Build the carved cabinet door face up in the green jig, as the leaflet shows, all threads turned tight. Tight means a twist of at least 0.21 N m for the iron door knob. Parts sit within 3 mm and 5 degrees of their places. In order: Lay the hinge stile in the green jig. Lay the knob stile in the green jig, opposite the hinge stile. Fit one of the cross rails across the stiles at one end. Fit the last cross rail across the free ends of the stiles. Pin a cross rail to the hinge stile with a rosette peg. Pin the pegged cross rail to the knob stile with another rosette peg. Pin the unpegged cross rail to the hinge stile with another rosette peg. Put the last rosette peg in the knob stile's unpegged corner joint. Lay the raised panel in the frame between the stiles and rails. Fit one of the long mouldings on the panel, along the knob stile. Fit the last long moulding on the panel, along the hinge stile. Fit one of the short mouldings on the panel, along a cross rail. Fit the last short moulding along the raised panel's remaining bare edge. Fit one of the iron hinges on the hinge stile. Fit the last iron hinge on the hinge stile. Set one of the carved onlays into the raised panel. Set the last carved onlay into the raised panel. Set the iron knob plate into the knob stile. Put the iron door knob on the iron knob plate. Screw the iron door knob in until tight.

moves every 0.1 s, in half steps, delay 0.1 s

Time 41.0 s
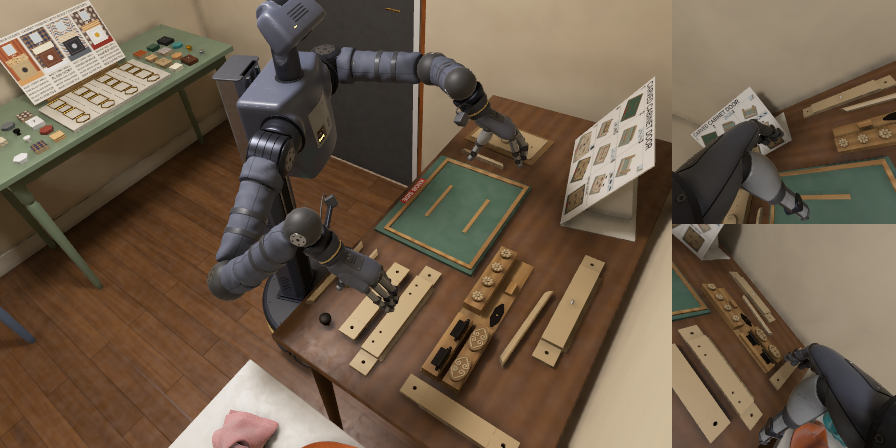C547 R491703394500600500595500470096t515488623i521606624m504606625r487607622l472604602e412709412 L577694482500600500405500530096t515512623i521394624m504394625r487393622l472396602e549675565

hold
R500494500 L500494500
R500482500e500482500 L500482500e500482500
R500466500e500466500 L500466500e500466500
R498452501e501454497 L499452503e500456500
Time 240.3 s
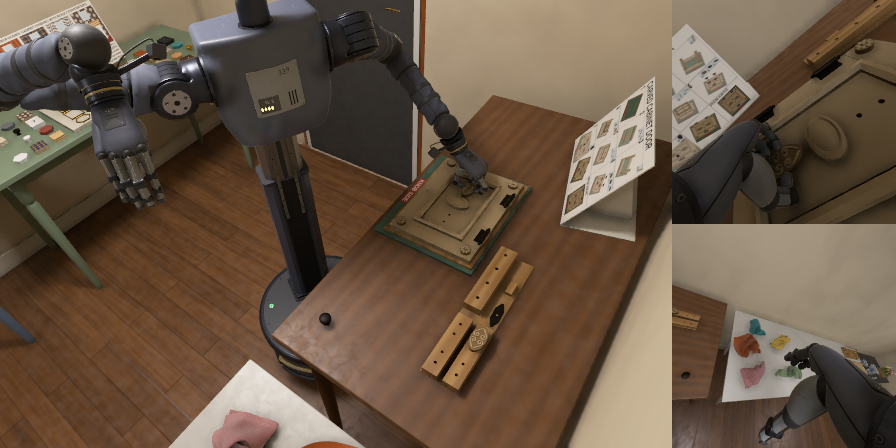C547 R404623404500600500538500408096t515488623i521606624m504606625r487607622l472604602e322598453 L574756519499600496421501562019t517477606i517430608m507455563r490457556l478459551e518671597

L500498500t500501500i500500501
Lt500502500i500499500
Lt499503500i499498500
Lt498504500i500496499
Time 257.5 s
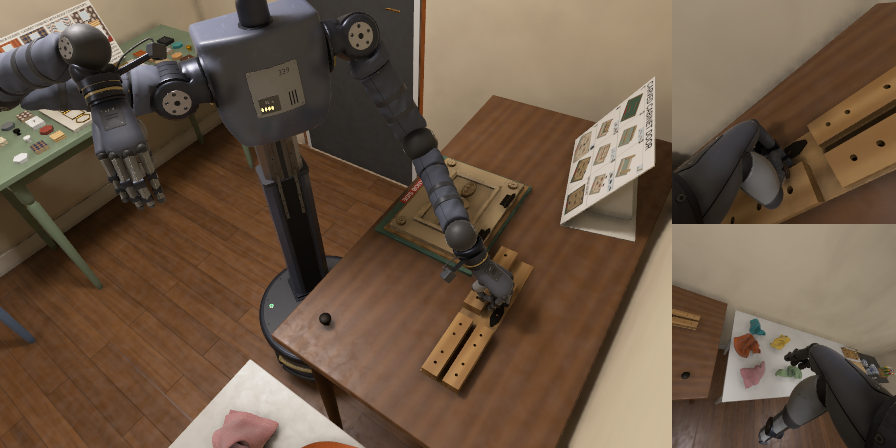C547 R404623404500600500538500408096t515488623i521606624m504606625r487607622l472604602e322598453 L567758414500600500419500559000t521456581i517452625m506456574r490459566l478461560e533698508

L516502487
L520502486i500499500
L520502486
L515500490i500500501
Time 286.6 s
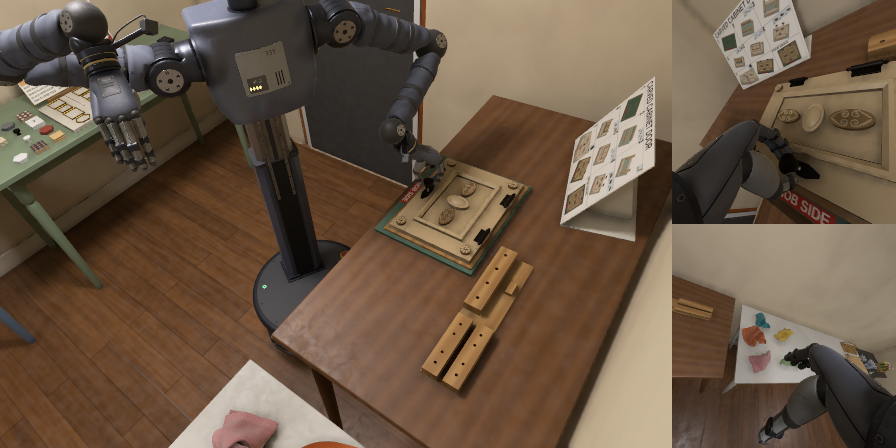C547 R393623430500600500538500407096t515488623i521606624m504606625r487607622l472604602e311598479 L542744522500600500401500487025t515474624i524434625m506434625r490458556l478458551e550668586

L499508498
L499506498
L500506500
L500506500
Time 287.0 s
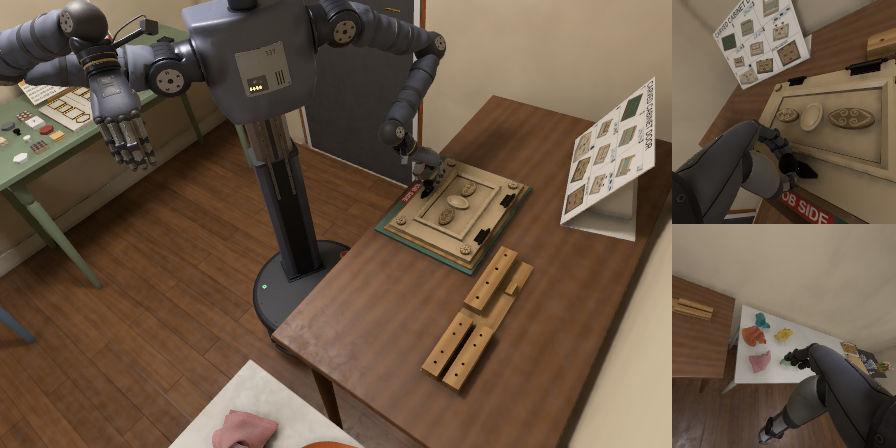C547 R393623430500600500538500407096t515488623i521606624m504606625r487607622l472604602e311598479 L542745522501600500401501487025t515474624i524434625m506434625r490458556l478458551e549669586

L500506500
L500506500
L500506500
L500506500
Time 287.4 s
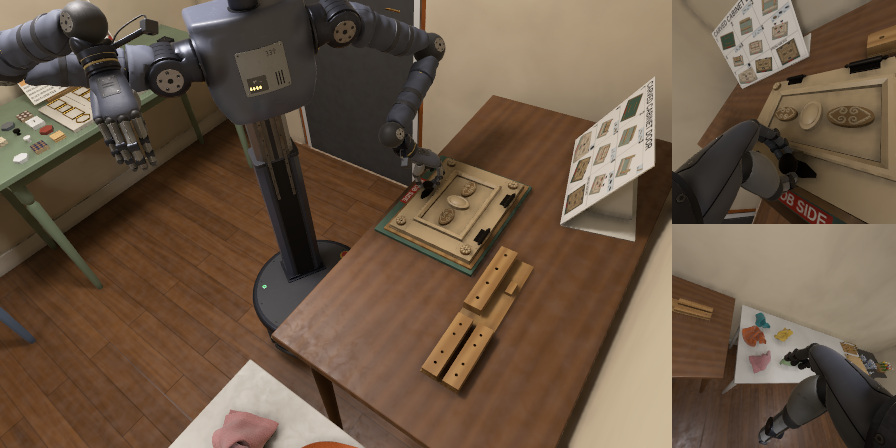C547 R393623430500600500538500407096t515488623i521606624m504606625r487607622l472604602e311598479 L542747522501600500401501487025t515474624i524434625m506434625r490458556l478458551e549670586

hold
hold
Lt502489498m500505499r500499500
hold
L500502500500504500500
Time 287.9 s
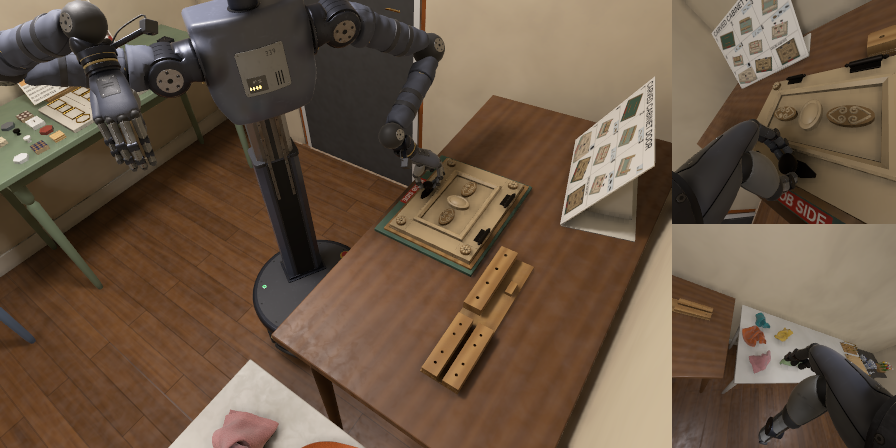C547 R393623430500600500538500407096t515488623i521606624m504606625r487607622l472604602e311598479 L542747522501600500401501487025t515474624i524434625m506434625r490457556l478458551e549670586

L500502500500516500500
L500502500500532500500
L500502500502558499500
L500502500502584499500
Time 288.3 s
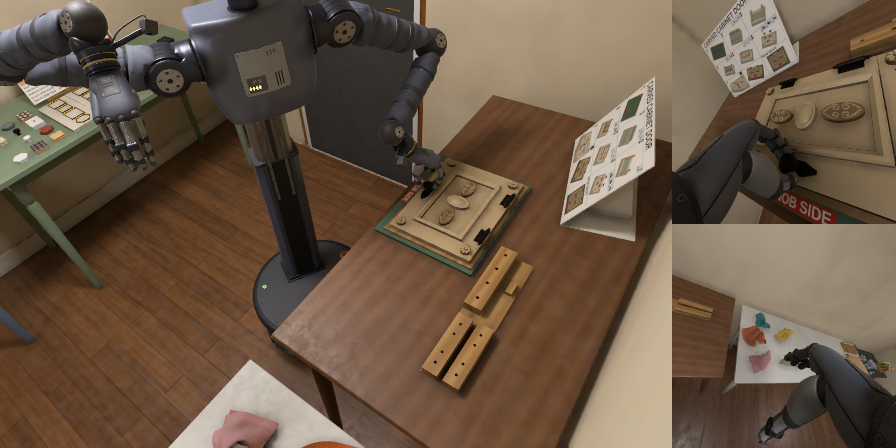C547 R393623430500600500538500407096t515488623i521606624m504606625r487607622l472604602e311598479 L542747522501600500401502511025t516474624i524434625m506434625r490457556l478458551e552664588

L499502498501596502500
L499502498501598502500
L499502498500598500500
L499502498500598500500
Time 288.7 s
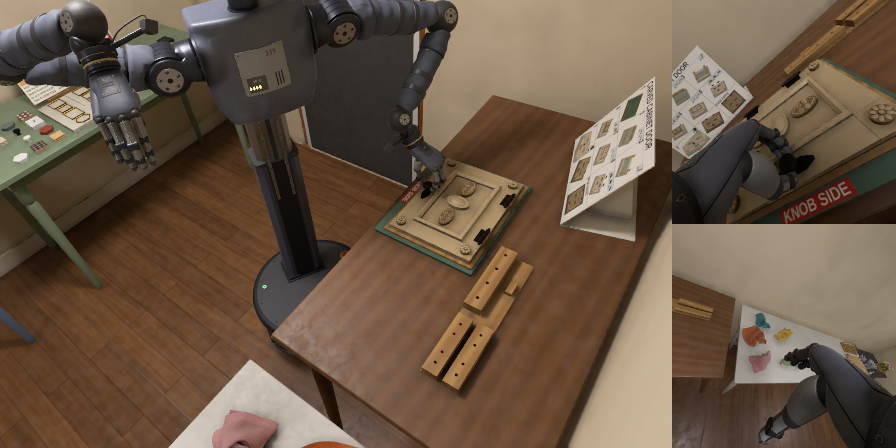C547 R393623430500600500538500407096t515488623i521606624m504606625r487607622l472604602e311598479 L542747522501600500432501573025t516474624i524434625m506434625r490457556l478458551e559644588

L499502498502598499500
L499502498502588499500t501491498i499505499m500503499
L500502500501542502500t500497500i500502500m500501500
L499502498501488502500t500501500i500499500m500499500
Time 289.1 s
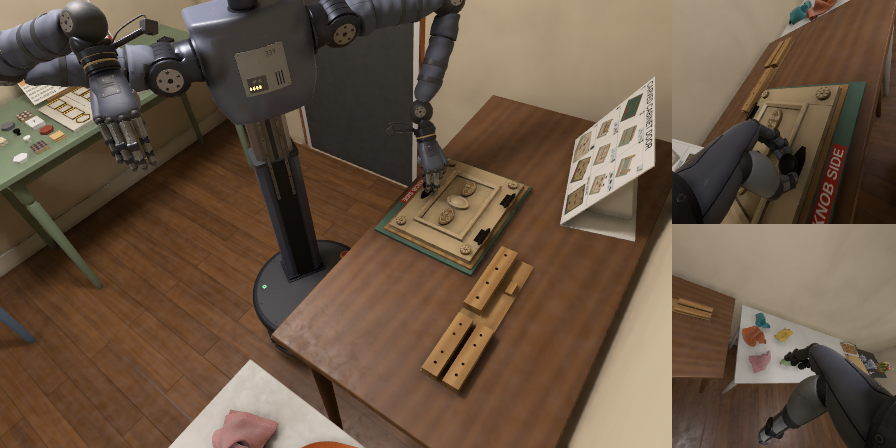C547 R393623430500600500538500407096t515488623i521606624m504606625r487607622l472604602e311598479 L542747522501600500481500598025t516475625i524434626m506434625r490457556l478458551e561634585

L499502498500440500500t500502500i500498500m500498500
L499502498497408499500t500503500i500496500m500496500
L498500501497394499500
L499500503500392500500
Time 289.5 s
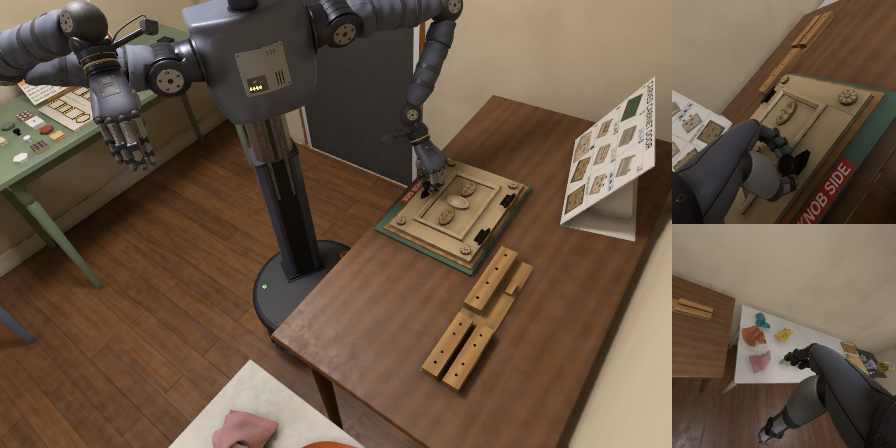C547 R393623430500600500538500407096t515488623i521606624m504606625r487607622l472604602e311598479 L542747521501600500431501573032t515478625i524431626m506431625r490457556l478458551e558645588

L499500503500392500500i500498500m500498500r500501502l500501501e468604500
L500500500500392500500t500493500i500505500m500505500r500503510l501503509
L498500501500392500500i500506500
L496500501502400499500t500493500i500506500m500506500r500501507
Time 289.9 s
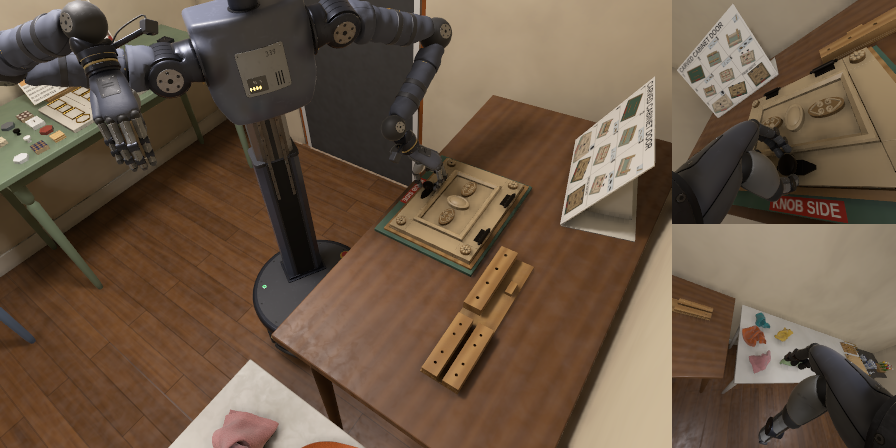C547 R393623430500600500538500407096t515488623i521606624m504606625r487607622l472604602e311598479 L542747521501600500400501504027t515475625i524433626m506433626r490460564l479461558e551666587

L496500501502448499500t500499499i500504499m500501499
L498502501502506499500t501493498i499503499m500504498l500499500
L500502500502556499500t502489497i499506498m500507497r500500497l500499498
L498500501502588499500t502485497i498507498m500508498l501500497
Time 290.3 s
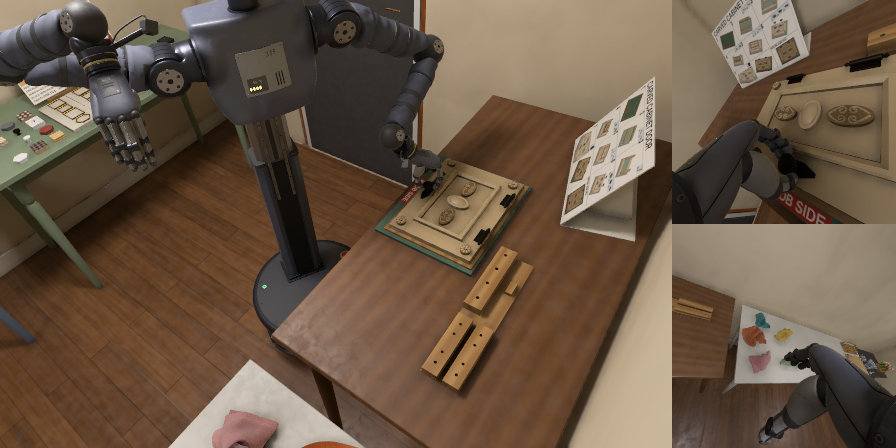C547 R393623430500600500538500407096t515488623i521606624m504606625r487607622l472604602e311598479 L542747521501600501400501500025t515475624i524434626m506434625r490460565l479461559e550668587

L498498501500602500500i499507498m500507498r500500497l501500497
L500500500501606502500r500500497l501499497
L500500500503606501500r500500497l501500498
L499500498501606502500t500486496r500500497l500500498
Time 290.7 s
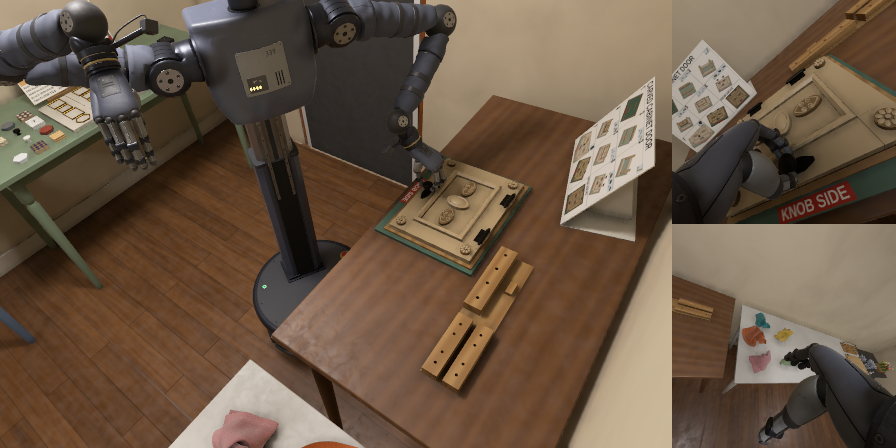C547 R393623430500600500538500407096t515488623i521606624m504606625r487607622l472604602e311598479 L542747522502600501428501569025t516474625i524434625m506434625r490460561l479460555e558646588

L501500497501606502500r500499497l500500498
L499498498501596502500t500489498i499505499m500504499r500500498
L500500500501548502500t500496500i500501500m500501500r500500501l501500500
L500500500498490501500t500501500i500499500m500499500l501500502
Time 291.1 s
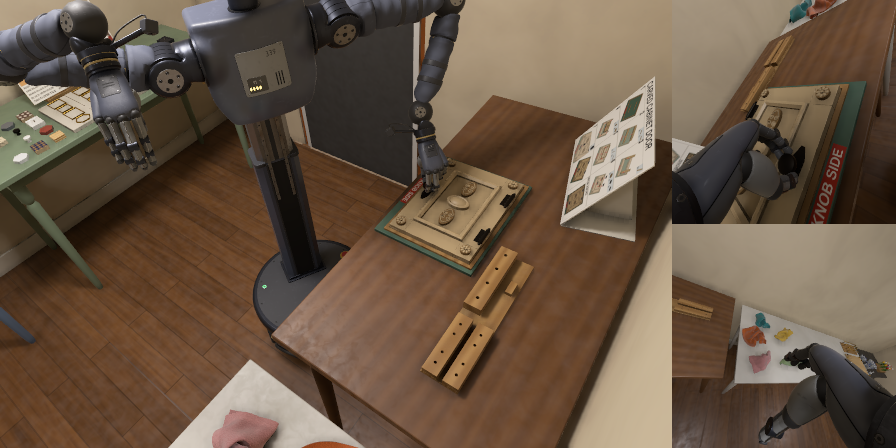C547 R393623430500600500538500407096t515488623i521606624m504606625r487607622l472604602e311598479 L542747522501600501481499598025t516475625i524434626m506434626r490460559l479460553e561634586

L499500498498440501500t500502500i500498500m500498500
L500500500498410501500t500503500i500496500m500497500l500500501
L500500500499396498500t501503500i500496500m500496500
L500500500499392498500i500497500e475594508
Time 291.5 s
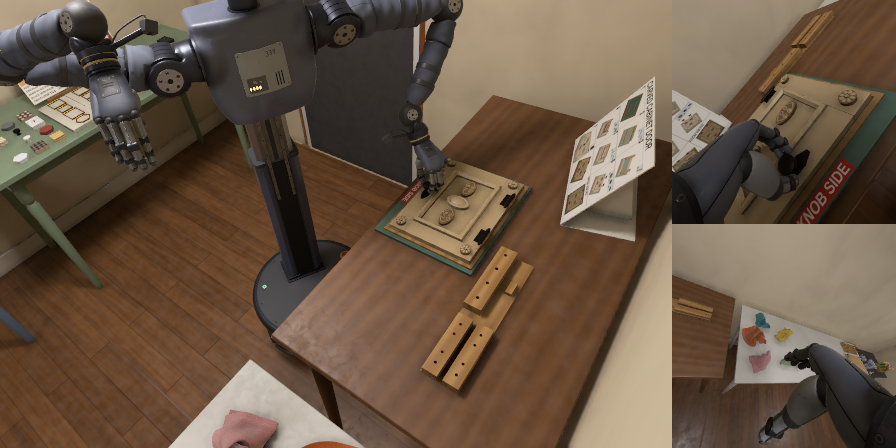C547 R393623430500600500538500407096t515488623i521606624m504606625r487607622l472604602e311598479 L542747521501600500431501573032t515478625i524431626m506431626r490460561l479460555e558644588

L498500501500392500500t500501500r500500502l500500502
L500500500500392500500t499492500i499505500m500506500r500500505l500501504
L498502501500392500500r500500505
L498502501499402498500t500492500i500506500m500506500
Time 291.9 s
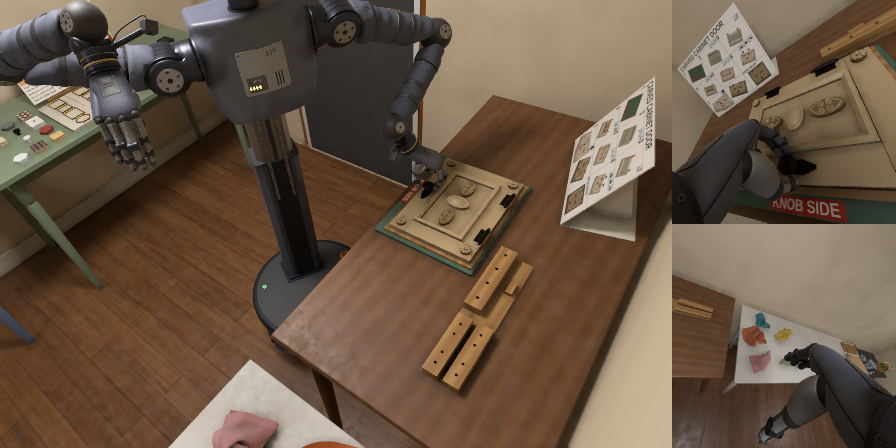C547 R393623430500600500538500407096t515488623i521606624m504606625r487607622l472604602e311598479 L542747522501600500400501503027t514475625i524433626m506433626r490460565l479461559e551666587

L498500501502450499500t501496499i500501500m500502499
L498500501502508499500t502492498i500503499m500504498l500499500
L500502500502558499500t503488497i499506498m500507497r500500497l501499498
L502500499500588500500t502485496i499508498m500508497
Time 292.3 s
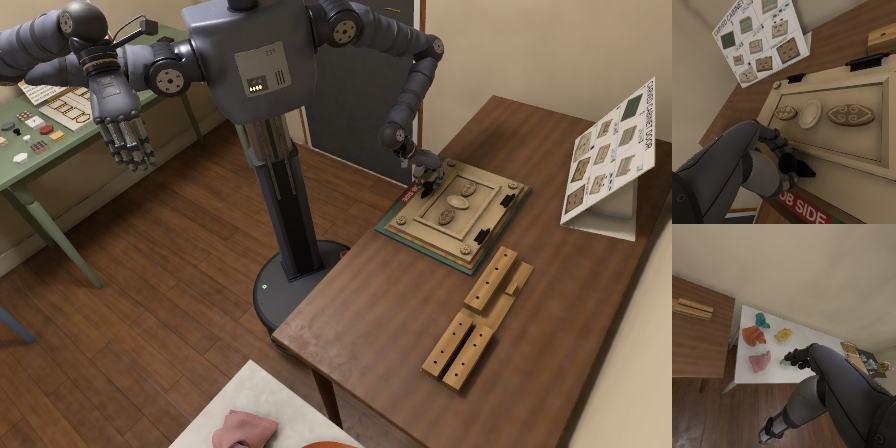C547 R393623430500600500538500407096t515488623i521606624m504606625r487607622l472604602e311598479 L542747522501600501400501500025t515474625i524433626m506433626r490460565l479461559e550668587

L501500497501602502500r500500497l501500497
L501500497503606501500r500500497
L499500498500606500500r500500497l500500498
L499500498500606500500r500500497l500500498
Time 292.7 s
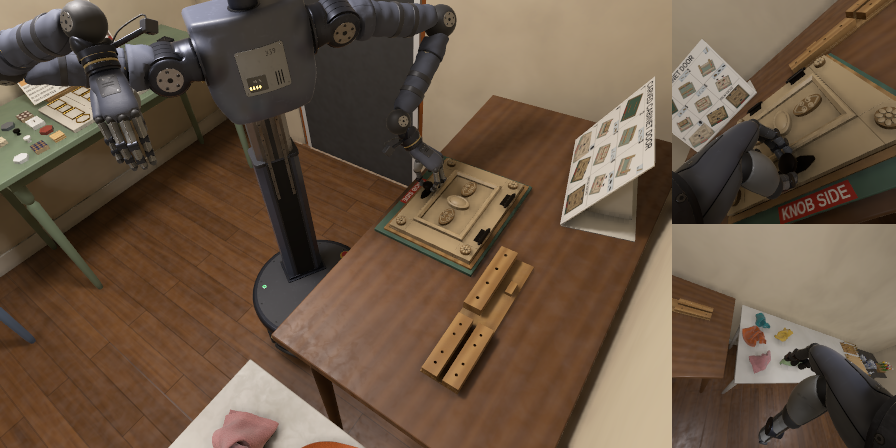C547 R393623430500600500538500407096t515488623i521606624m504606625r487607622l472604602e311598479 L542747522502600501428501569025t515474625i524434626m507434625r490460561l479461556e558646588

L499498496501606502500
L499498496501596502500t501489498i499505499m500505499r500500498l500500499
L499500498501548502500t500496499i500501499m500501499r500500501
L499500498501490502500t500501500i500499500m500499500l500500501
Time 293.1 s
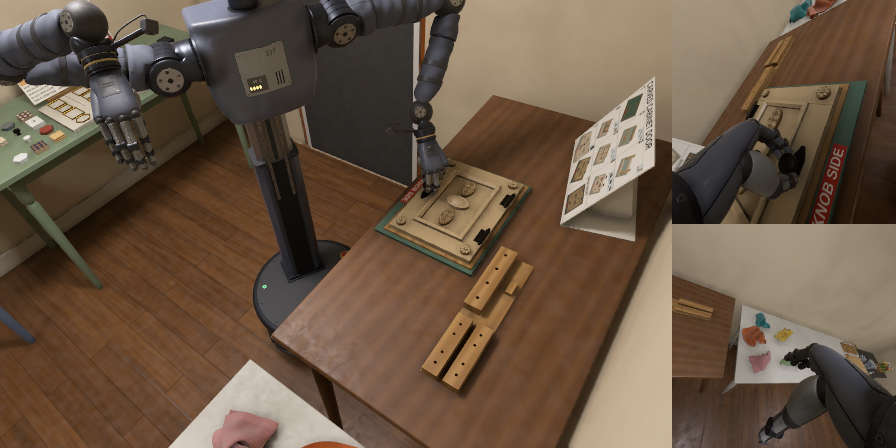C547 R393623430500600500538500407096t515488623i521606624m504606625r487607622l472604602e311598479 L542747522502600501481499598025t516475625i524434626m507434626r490460559l479461554e561634586

L497500499498440501500t500502500i500498500m500497500
L497500499497410499500t500502500i500496500m500496500
L498500501498396501500t501502500i500495500m500495500
L501500502498392501500t501502500m500497500e475592503
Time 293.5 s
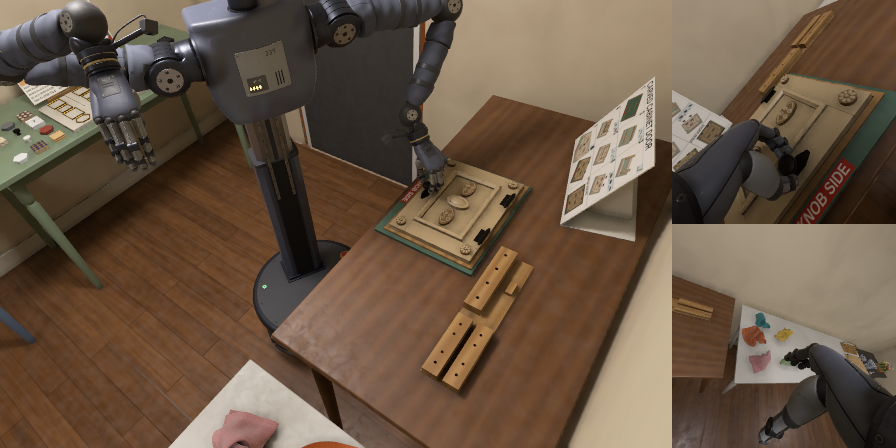C547 R393623430500600500538500407096t515488623i521606624m504606625r487607622l472604602e311598479 L542747521501600500432501573033t515478625i524430625m507430625r490460561l479461555e558645588

L501502502500392500500
L498502501502392499500t500492499i499505500m500505500r500500505l500500505
L496500501502392499500
L497500503500402500500i500505500m500506500
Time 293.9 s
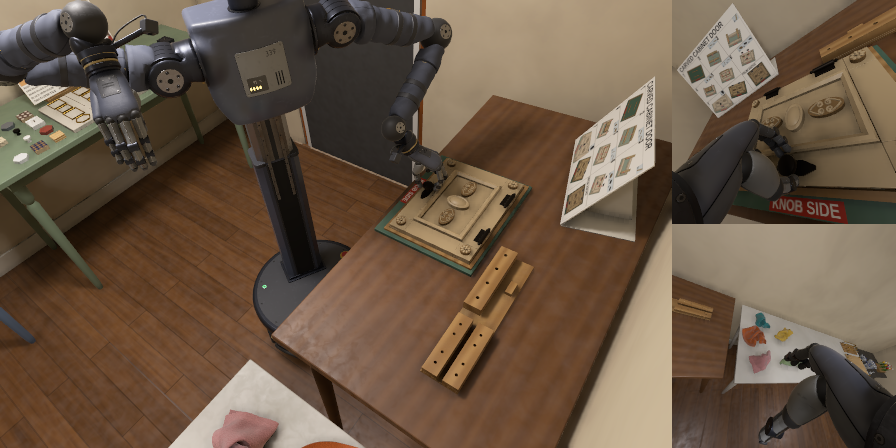C547 R393623430500600500538500407096t515488623i521606624m504606625r487607622l472604602e311598479 L542747521501600500400501504028t515475625i523432625m507432626r490460565l478461559e551666587

L499500503500450500500t500499500i500505500m500501500
L498502501502506499500t501496499i500502499m500502499
L500502500502558499500t502491498i499504499m499505498r500499498l501500498
L500500500502590499500t502486496i499505498m499507497r500500497
